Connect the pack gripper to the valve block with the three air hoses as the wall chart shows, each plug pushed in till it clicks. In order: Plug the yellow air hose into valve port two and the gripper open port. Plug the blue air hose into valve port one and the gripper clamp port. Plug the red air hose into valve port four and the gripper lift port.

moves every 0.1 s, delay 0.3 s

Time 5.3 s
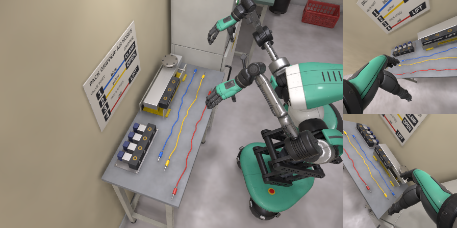C553 R561720534501600499400501490096t515488623i521606624m504606625r487607622l472604602e627737567 L550722433500600500599500510096t515512623i521394624m504394625r487393622l472396602e616713372

hold
R501497500 L501497500
R502491500e496497499 L502491500e500495501
R503484500500500501500e495491499 L503484500500500501500e501489501
R503478500e498484499 L504477501e504481502
R504475500e498480497 L504475501e505478504
R503470500e495477495 L502470500e505476506
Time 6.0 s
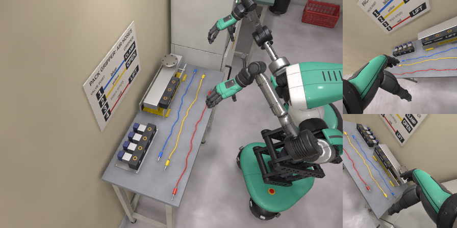C553 R561717534500600499400500490096t515488623i521606624m504606625r487607622l472604602e627736566 L550720433500600500599500510096t515512623i521394624m504394625r487393622l472396602e616713372

R500472500500500500500e497476495 L500472499e506476505
R499477500e501478498 L499477500e506477503
R500479500e502479499 L500479500e506477503
R500477500e502478498 L500477500e506477503
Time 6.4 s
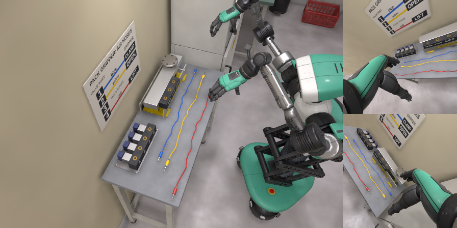C553 R562706534500600499400499490096t515488623i521606624m504606625r487607622l472604602e625728565 L551708433499600500599501510096t515512623i521394624m504394625r487393622l472396602e617704374

R500476500e501477497 L500477500e506477503
R500477500e502478498 L500478500e505477503
R499478500e502478498 L500478500e506477503
R499478500e501479497 L499478500e505478503
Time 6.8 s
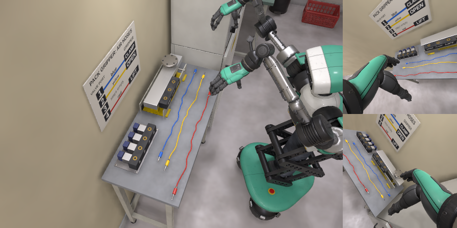C553 R562697534500600499400500490096t515488623i521606624m504606625r487607622l472604602e625719564 L551699433499600500599501510096t515512623i521394624m504394625r487393622l472396602e620694376

R499479499e501479497 L499479500e505478503
R499478499e501479497 L499479500e505477503
R499477500e500479496 L499478500e505477504
R499478500e498479495 L499478500e504478504
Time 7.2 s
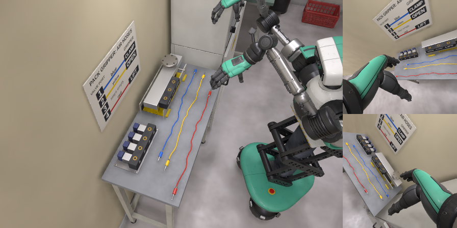C553 R562688534500600499400500490096t515488623i521606624m504606625r487607622l472604602e626710562 L551690433499600500599501510096t515512623i521394624m504394625r487393622l472396602e622685377

R499479500e498480496 L499479500e504479504
R499481500e498483495 L498481499e503481503
R498485499e497486496 L498485499e502483501
R498491499500500499500e498491497 L499491499e501487499
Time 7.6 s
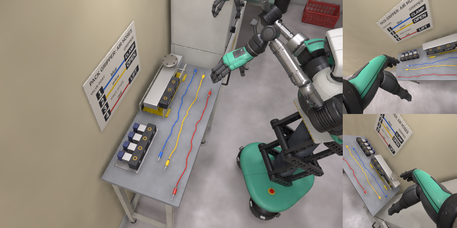C553 R561679534500600499400500490096t515488623i521606624m504606625r487607622l472604602e625701561 L551681434499600500599501510096t515512623i521394624m504394625r487393622l472396602e624676379

Re497497498 L499497500500500499500e500493500
hold
hold
hold
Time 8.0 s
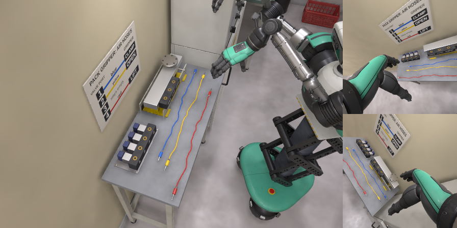C553 R561674534500600499400500490096t515488623i521606624m504606625r487607622l472604602e625695559 L550676433499600500599501510096t515512623i521394624m504394625r487393622l472396602e625669380

hold
hold
R501499500 B502502497
B507508489
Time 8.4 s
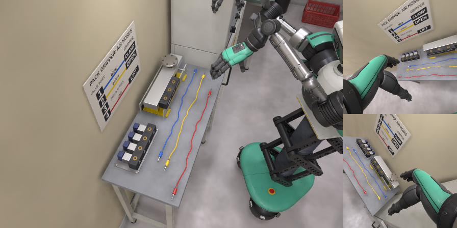C553 R560674534501600499400501490096t515488623i521606624m504606625r487607622l472604602e624696559 L549677433500600500599500510096t515512623i521394624m504394625r487393622l472396602e625668380

B514517478
B521525468
B528532459
B534538450
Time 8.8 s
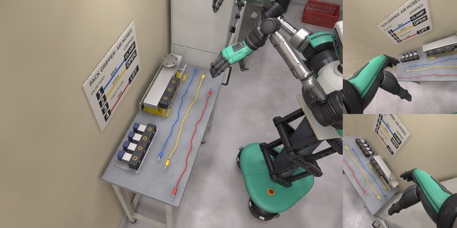C553 R562674535500600499400500492096t515488623i521606624m504606625r487607622l472604602e624696559 L549676435500600499600500508096t515512623i521394624m504394625r487393622l472396602e623668379

B539542443
B541544440
B542545438
B542545439
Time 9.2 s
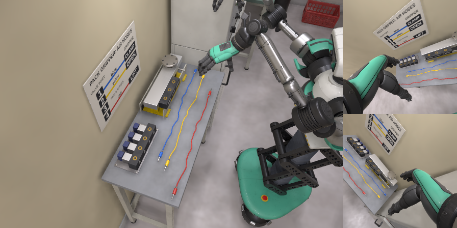C553 R562674534500600499400500504096t515488623i521606624m504606625r487607622l472604602e627696552 L536676436500600500600500496096t515512623i521394624m504394625r487393622l472396602e606668374

B540544441
B536540447
B531535454
B525528463
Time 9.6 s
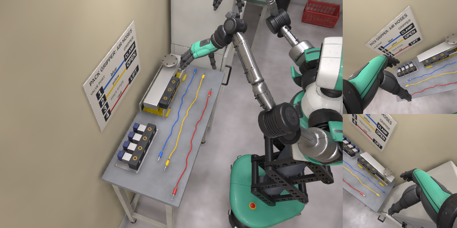C553 R562674535500600499402501521096t515488623i521606624m504606625r487607622l472604602e630696541 L520676443500600500598500479096t515512623i521394624m504394625r487393622l472396602e579668369

B518521472
B510512484
R504499502
hold
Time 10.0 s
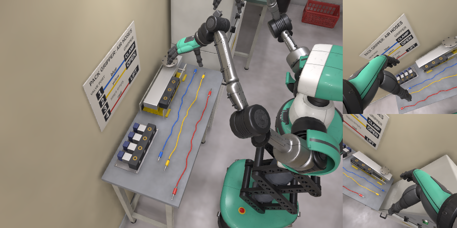C553 R561674535501600499406501533096t515488623i521606624m504606625r487607622l472604602e630696532 L509677448500600500595500468096t515512623i521394624m504394625r487393622l472396602e557668369

hold
hold
hold
hold
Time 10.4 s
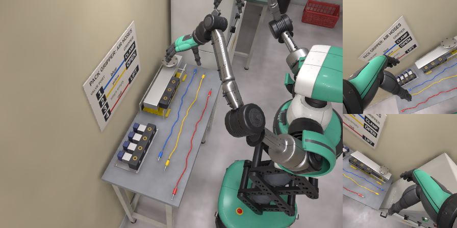C553 R563674536500600499406501535096t515488623i521606624m504606625r487607622l472604602e630695530 L509676450500600500594500466096t515512623i521394624m504394625r487393622l472396602e553668369

Li499500500m500505500r500501500
Li497500500m500529496r500518501l500505503
Li496500500m501553477r500547490l503533506
Li496500500m502551460r502562461l507560489
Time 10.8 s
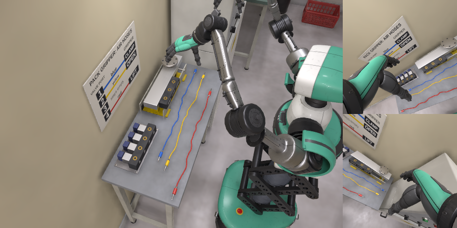C553 R562674535500600499406501535096t515488623i521606624m504606625r487607622l472604602e630695530 L508677450500600500594500466096t515512623i521394624m504394625r487393622l472396602e553668369

Li497500500m502529456r503542450l507556460
Lm501510473r501516459l502528455
Lr501502482l501504471
Lm500501497l501499492
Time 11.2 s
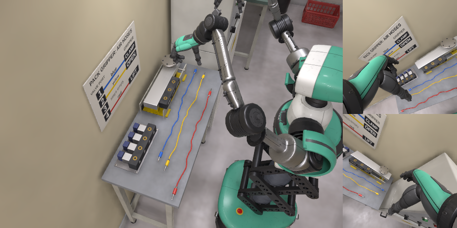C553 R563674536500600499406501535096t515488623i521606624m504606625r487607622l472604602e630695530 L509676450500600500594500466074t515512623i517395624m505452593r489454596l477447600e553668369

Lr500500498l501500498
Ri499500500m500495500r500499500 Lr500500498l500500498
Ri497500500m500471496r500482501l500495503 Ll500500498
Ri495500500m501447477r501452490l503467506
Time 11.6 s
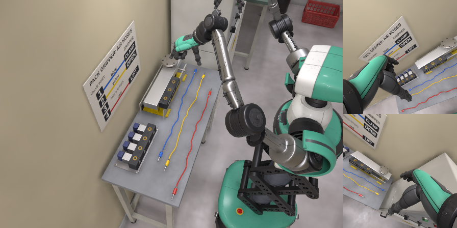C553 R562674536500600499406501535096t515488623i521606624m504606625r487607622l472604602e630695530 L509676450500600500594500466071t515512623i515396624m506457575r490460568l479461562e553668369

Rm502449460r502438461l507440489 Ll500500499
Ri497500500m502471456r502458450l507444459
Rm501490473r501484463l502473455
Rr501498482l501496474
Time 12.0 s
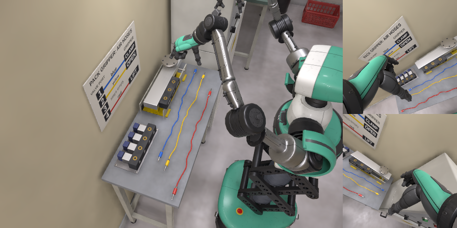C553 R562674536500600499406501535081t515488623i517605624m505562611r488569617l474581609e630695530 L509676450500600500594500466071t515512623i515396624m506457574r490460566l479461560e553668369

Rm500499497r501500493l500501493
R500501500t500502501i500494502r500500495l501500496 L500501500501500500500t500498501i500502501
R499507501501500500500t500507501i500488501e505502502 L495506503508499496500t500493501i500508501
R497516501502500499500t500512501i500486501r500500499e512504504 L488514507518497491500t500488501i500512501
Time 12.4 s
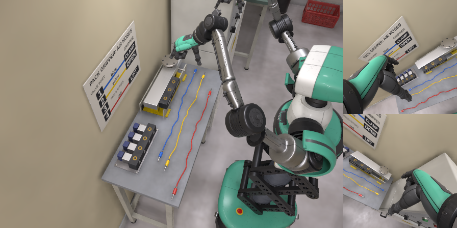C553 R562674536500600499406501535072t515488623i515605624m506543575r490540569l478539564e630695530 L509676450500600500594500466071t515512623i515396624m506457574r490460566l478461560e553668369

R493528502503500499500t500514501i500489500l500500499e515510506 L480523510529493484500t500486501i500513500
R490536502505500498500i500490500e517516507 L475528511538490478500i500511500
R490541503506500498500i500488500 L474531510543488473500i500512500
R491541503507500498500t500503498i500489500 L476530508545487470500t500497498i500512500
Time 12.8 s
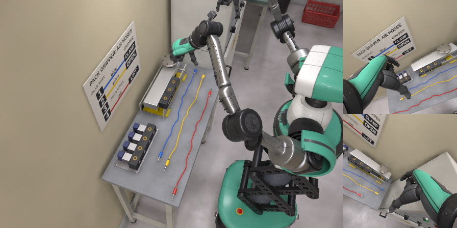C553 R562678536501600501406501535057t515496624i515591625m506543574r490540566l479539560e633697531 L506680453507598516595498468057t515504624i515407626m506457574r490460566l478461560e550672367

R491541503507500498500t500508500i500489500 L479530506545486467500t500492499i500511500
R491539503507500497500t500511500i500495500 L481528504544486466500t500489500i500510500
R491538503508500497500t500511500i500494500 L482528502543486465500t500488500i500505500
R492538503508499497500t500509500 L483529500542486465500t500489500i500504500
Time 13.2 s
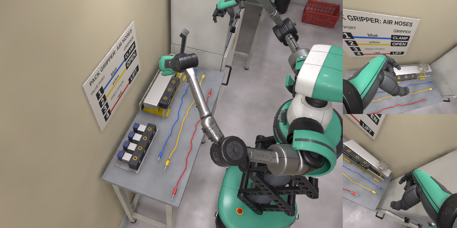C553 R558695538504599510406500535040t515506624i515577626m506543574r490540566l479539560e639703533 L497691459532565569595477477040t515494624i515422626m506457574r490460566l478461560e541690354

R492537503508499497500t500510500i500496500 L485530498542485465500t500494500i500501500
R493536503508500497500t500510498i501487497m500500499r500500499l500500499 L488530496542485465500t500492498i501513497m500500499r500500499l501499499
R493532502508500498500t500501500i500499500m500501500r500501500 L493526493538486470500t499500500i500501500m500499500r500499500l501500500e511541486
R494527501507500498500t500502500i500499500 L497523492533488475500t500499500i500501500e509525487
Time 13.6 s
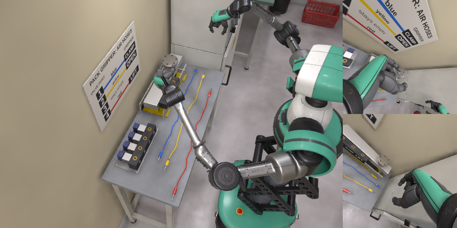C553 R554710539508597521406501534024t515519625i515571626m506543574r490540566l479539560e643708534 L490700461532499595581448473022t515480624i516429626m506457574r490460566l478461560e540713343

R495524501506500498500t500499501i499506501m500500501 L500518492530489478500t501486497i501511497m500500498r500500499l500500499
R495527502506500498500 L503520488533488476500t500498500i499497500m500501500r500500501l500499500
R494532502508500498500 L507523482539485473500i499494501m500500501r500500501l500500501
R493536502509500497500 L511528475542483470500r500500501l500500501
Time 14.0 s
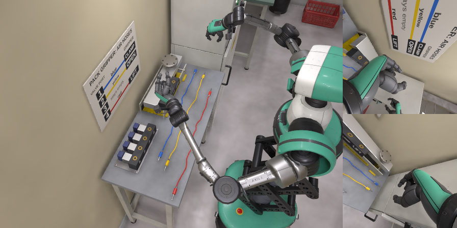C553 R552723541512594531406501534017t515524624i516567625m506544574r490541566l478539559e644711534 L486708458503446584564437456017t515477624i516434625m506456574r490459566l479461560e544730336

R493536502509499497500r500499500 L514525470544482470500t500503501
R493536502508499498500 L517524465545482471500e519545512
R494536502508500498500 L518525462546482471500e520542515
R494536501508500498500 L518528460546482472500
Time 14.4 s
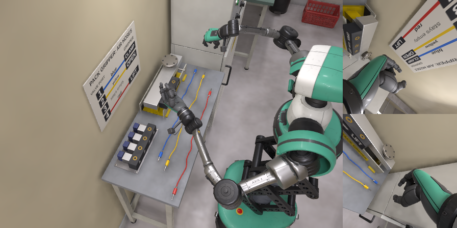C553 R549736542515590541406500534018t515524625i515569625m506544575r490541566l478539559e644715534 L487716448463418543552443436016t515475624i515431625m506456574r490460566l479461560e547736335

R494537501508500497500 L515533459546482472500
R494538501508500497500l500500501 L511539461546481472500
R494540501507500498500 L506545463545481472500e525532521
R495540502507500498500 L501551467543480472500e524527521
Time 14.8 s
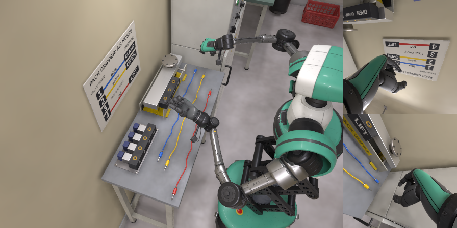C553 R547750543518584551406500534018t515524625i515569625m506544575r490540566l478539559e643719534 L493727430428433480551469420018t515476624i515431625m506456575r490460566l479461560e554753339

R496539501506500498500 L496555470541480473500e523522519
R497537501506500498500 L491558473539479474500e521519519
R497537500505499499500 L487560475537479475500
R498536500504499499500e494510497 L486560477535478476500
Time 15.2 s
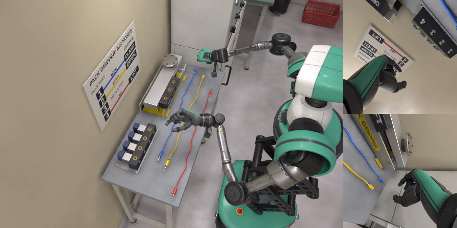C553 R545766544522578559406500534018t515524625i515569625m506544575r490540566l478539560e639724533 L494748414424491436564495424018t515476624i515431625m506456575r490460566l479461560e564766347

R499533500 L488557479534477478500
R500527500501500500500 L492547483528480482500
R500520500 L495533487521484487500e503501507
R500511499 L498518493512490492500e499498502
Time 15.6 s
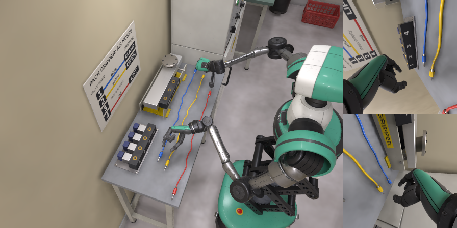C553 R544781544523573564406500533018t515524625i515569625m506544575r490540566l478539560e637729531 L490775404452549427584503446018t515476624i515431625m506456575r490460566l479461560e572772354

L499506497
hold
hold
hold
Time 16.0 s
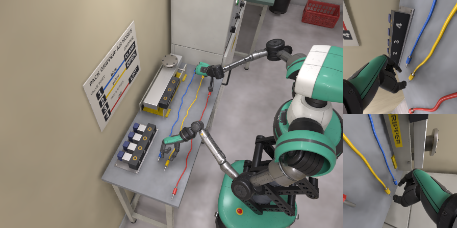C553 R544788544523573564406500533018t515524625i515569625m506544575r490540566l478539560e635731530 L489788400476573436593499464018t515476624i515431625m506456575r490460566l479461560e574774358

hold
L499499500
R501499500
L500499500501500500500
hold
R500500500
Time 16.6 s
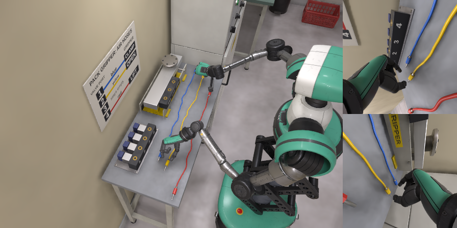C553 R544788544523573564406500533018t515524625i515569625m506544575r490540566l478539560e635731530 L489788400476573436593500464018t515476624i515431625m506456575r490460566l479461560e574773358

hold
R500503501 L501502499
R502511502500501500500 L503509498499501500500
R503518502 L504516498
R503522501500501500500 L503519499500501501500
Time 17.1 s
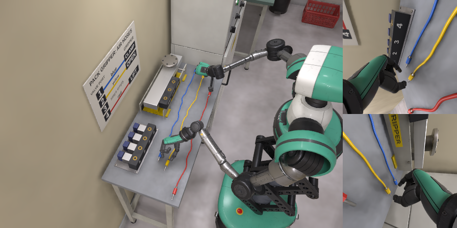C553 R544788545523573564406500533018t515524625i515569625m506544575r490540566l478539560e636731530 L489788400476573437593500464018t515476624i515431625m506456575r490460566l479461560e574773358

R501520501500501500500 L502518499
R500515500 L501513499
R500509500 L501508500
hold
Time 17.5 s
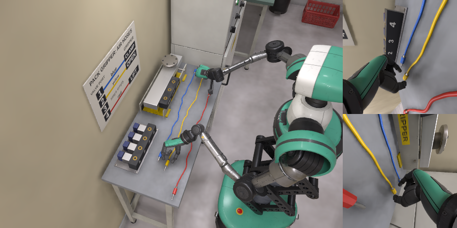C553 R545795545524573564406500535018t515524625i515569625m506544575r490540566l478539560e635733529 L490794399475573436593500463018t515476624i515431625m506456575r490460566l479461560e576775356

hold
L500500500
hold
hold
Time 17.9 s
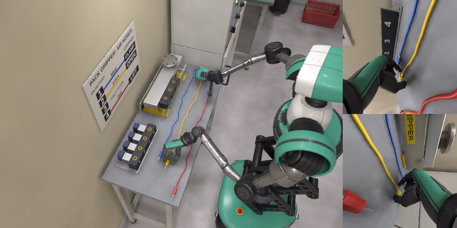C553 R545798545524573564406500535018t515524625i515569625m506544575r490540566l478539560e635735529 L491797399474573436593500463018t515476624i515431625m506456575r490460566l479461560e578775356

Rt500500499
R500501500
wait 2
Ri500498500 Lt500497500i500501500
Rt500503501i500495500 L500501500t500494500i500505500
Lt500494500
Rt500504500i500494500 Lt500495500i500505500
Rt501506500i501494500 Lt500495500i500506500
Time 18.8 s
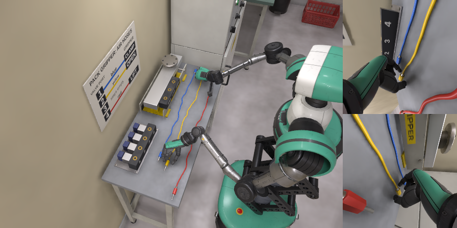C553 R545798545524573564406500535018t514524624i515569625m506543575r490540566l478539560e635735528 L491797399474573437593500463016t515475625i515431625m506456575r490460566l479461560e578775356

Ri501494500 Lt501495500i501506500
Rt501505500i501493500 Lt501495500i501507500
Rt501505500i501492500 Lt500495500i501508500
Rt500505500i501492499 Lt500497500i501509499
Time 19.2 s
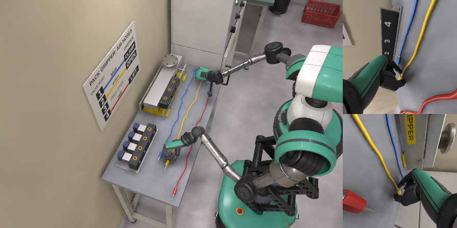C553 R545798545524573564406500535010t514529624i515564626m506543575r490540566l478539560e635735528 L490797399474573437593501463007t514468625i515436626m506456575r490460566l479461560e578775356

R501499501t500501500i501494499 L500500499t501491497i502512496m500500499r500500499l500500499
R501490501t501510497i502486495m500500498r500501499l501500499 L500494499t502481492i504521491m500500497r500500497l500500497
R501477501499500500500t502519493i504478491m500500497r500500497l501500497 L500485499501500499500t503473488i505527487l501500497
R500459500493500504500t502520493m500500497 L499471499508500498500t502480492i503518492m500500497r500500497
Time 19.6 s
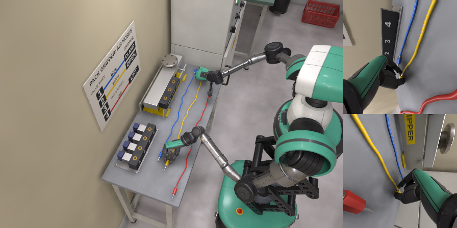C553 R545798545524573564406500535004t515533625i515560627m506543575r490540566l478539560e635735528 L490797399474573437593501463003t515466625i515439627m506456575r490460566l479461560e578775356

R500447498487500509500t501513496i502488496m500500497r500500497l501500497 L499463496516499497500t501488496i501512496m500500497r500500497l501499497
R500445494481502513500t501514495i502487495m500500497r500500497l501501497 L498462492523498498500t502487496i502513495m500500497r500500497
R498450489478503516500t502517494i503484494m500500497r500500497e523476508 L498466488527497499500t502485495i503516494m500500497r500500497l500500498
R495457483477504517500t502519493i503481492m500500497r500500497l500500498 L496471485529496499500t503482494i503519493m500500497r500500497l500500498
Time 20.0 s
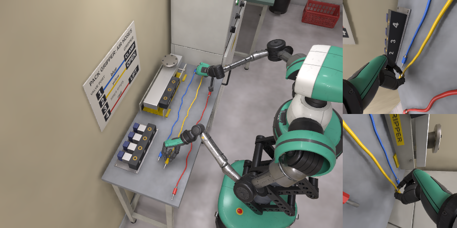C553 R545788545521578559406499535003t515533625i516557626m506544572r490540563l479539557e637732530 L490790399476578442593501463001t515464624i516441626m506456571r490460563l479461557e577775356

R493462479477505518500t503522492i504479491m500500497r500500497l500500498 L494474484529494498500t503479492i503521491m500500497l500500498
R492469475477507517500t502519493i503481492m500500497l500500498 L494479483528492498500t503477491i504523490m500500497r500499498l500499498e504501495
R491473473477508516500t503521492i504479491m500500497r499501498l500501498 L493481484527491498500t504474490i505525489m500500497e501499489
R488476471477510516500t502514495i503486495m500500497 L492484484527490497500t503481493i503518493m500500497r499499498l500499499e500500493
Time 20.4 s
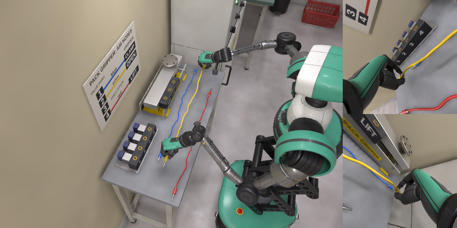C553 R543769539504594534409489541003t515533624i516557626m506544568r491540560l479540554e646723533 L489777396479594474594512470002t515465624i516441626m506456567r490460559l479460553e578776354

R485478469477511515500t502512496i502488496r500501499l500501499 L490486486527489496500t502488496i502512496m500499498l500499499e501501502
R482482467477512514500m500501498r500501499l500501499 L488489488526487496500r500499499l500499499e499500500
R480484466478513513500t502513496 L487490490525485496500r500498499e497498498
R479488463478515512500r500501499l500501499 L486492492524484495500e496498496
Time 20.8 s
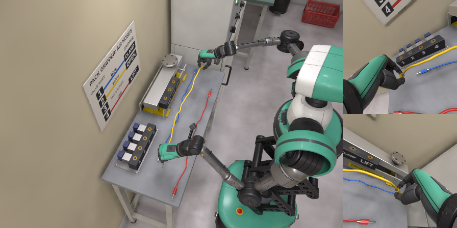C553 R538759527483598504419484556003t515533624i516557626m506544564r490541557l479540552e649720534 L487770391484598509598517488002t515465624i516441626m506456564r490459557l478459552e579776351

R477489460478516511500 L486493495524484494500e496498500
R473491456479517511500t502515495i503485494r500502499 L486495501523483494500e496498501
R470493452479517510500t502518494i503482493 L487497507522482494500e497499506
R467497450481517509500t502520493i503480492 L487500515520482495500e497499507
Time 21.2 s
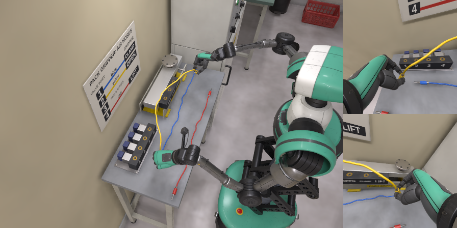C553 R529752512464591480434491575004t515533624i516557626m506545563r490542556l478542551e644723533 L481766388485591539599510513002t515465624i516441626m507455563r490457556l478458551e578776351

R464500451484518509500t503523492i504478491 L485502520517481496500e496498505
R461504459491519510500t503521493i504480492 L478504524512481502500e495497502
R460505469499519511500t502517494i503483493 L473506524507481507500e493496503
R467506484503513510500t503519493i503480491 L473507520504487510500t502486496i502513496e495497505
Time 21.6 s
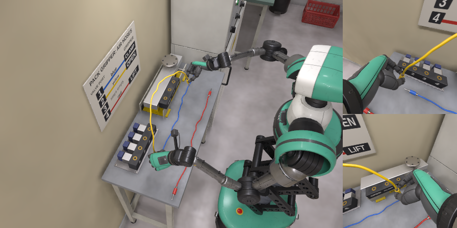C553 R516750492446577467454505589003t515533624i516557626m506545563r490543556l478542551e628731528 L476765393480577561593495538003t515465624i516441626m507455563r490457556l478458551e577775353

R477505496504507509500t504521492i501477490 L478506514503493509500t503484494i503516494e496498502
R489503504t505524490i501475488 L488502508502497506500t503481493i503519493e497498499
R497501503501501503500t506525490i499474488 Lt503479492i504521491e499500498
Rt506518494i503481493 Lt503482494i504519493
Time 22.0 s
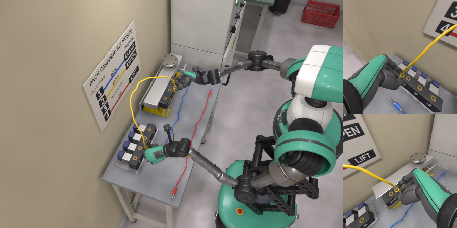C553 R500752482430568479473503596002t514534624i522557626m506545563r490543556l478542551e609738516 L464767401460568562583498556002t515465624i516440626m507455563r490457556l478458551e574774354

Rt505512497i502488496 Lt502489497i502513496
hold
Rt503512496i501487495
L500500500t503488496i501512496
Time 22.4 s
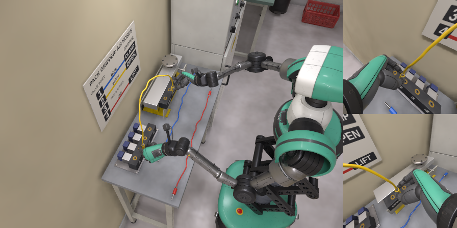C553 R498752483427566481474500597003t515534624i517558626m506545563r490543556l478542551e608739515 L462767403457566562582500557002t515464624i519441626m506455563r490457556l478458551e574773354

hold
hold
hold
hold
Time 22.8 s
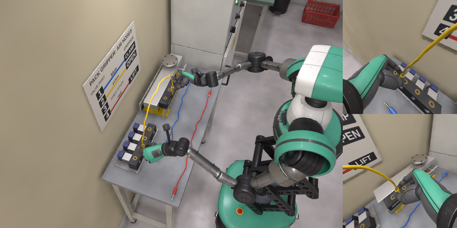C553 R498752483427565481474500597004t517533624i516558626m506545563r490543556l478542551e608739515 L462767403457566562582500557003t516465624i516440626m506455563r490457556l478458551e574773354

hold
hold
hold
hold
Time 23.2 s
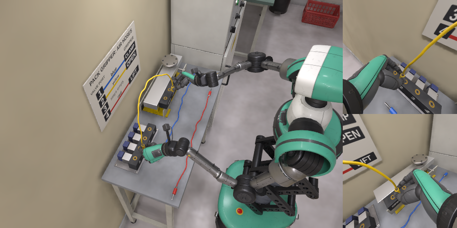C553 R498752483427566481474500597004t517533624i516558626m506545563r490543556l478542551e608739515 L462767403457566562582500557003t516465624i516440626m506455563r490457556l478458551e574773354

hold
hold
R491501497501500501500t500513496 L495500505500500501500
R483503495503500502500 L490501511499500502500
